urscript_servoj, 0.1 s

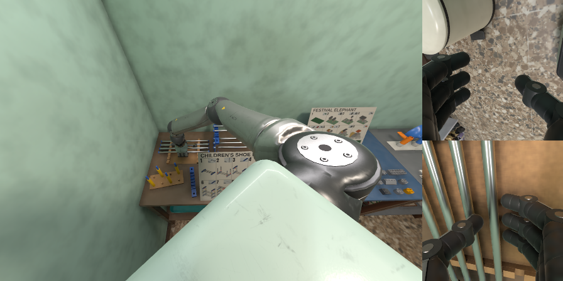R joints 71 21 -117 54 -48 -11 -12, 638 -271 812, 21 -16 -96, -74 62 -26, 20, tips 0 -20 145, 23 18 146, 0 18 146, -23 18 147. L joints -8 12 -123 25 -12 -21 -108, -193 316 524, -32 25 -91, 50 -77 -39, 50, tips 0 34 145, 23 -33 147, 0 -33 147, -23 -33 147. Torso joints 896. Base. Head -41 52. Camera 110 -50 1616, 46 -41 -78, -66 -75 0
servoj([1.2332, 0.3710, -2.0455, 0.9406, -0.8371, -0.1927, -0.2061]) # right
rq_move(214) # right
set_thumb([0.000, -0.020, 0.145]) # right
set_index([0.023, 0.018, 0.146]) # right
set_middle([0.000, 0.018, 0.146]) # right
set_ring([-0.023, 0.018, 0.147]) # right
servoj([-0.1324, 0.2056, -2.1448, 0.4384, -0.2127, -0.3673, -1.8851]) # left
rq_move(154) # left
set_thumb([0.000, 0.034, 0.145]) # left
set_index([0.023, -0.033, 0.147]) # left
set_middle([0.000, -0.033, 0.147]) # left
set_ring([-0.023, -0.033, 0.147]) # left
set_torso([0.896])
set_base([0.000, 0.000, 0.0000])
set_head([-0.7218, 0.9006])

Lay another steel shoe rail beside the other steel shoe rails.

servoj([1.2153, 0.3571, -2.0494, 0.9037, -0.8190, -0.1830, -0.2198]) # right
set_index([0.023, 0.017, 0.146]) # right
servoj([-0.1327, 0.2052, -2.1447, 0.4376, -0.2128, -0.3671, -1.8851]) # left
set_thumb([0.000, 0.035, 0.145]) # left
set_base([0.000, 0.000, -0.0003])
set_head([-0.7205, 0.9001])
